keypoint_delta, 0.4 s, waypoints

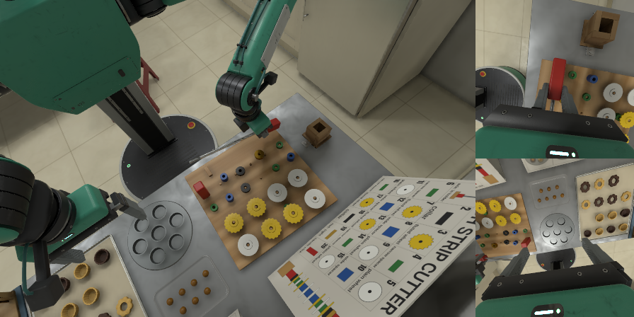R -276 410 66, 0 100 0, -82 0 -58, 110. L -11 618 386, 21 97 13, 55 -1 -83, 26. Camera 1457, -11 90 43, 99 13 0

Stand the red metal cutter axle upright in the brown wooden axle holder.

R500500500 L619470538388500454416499412
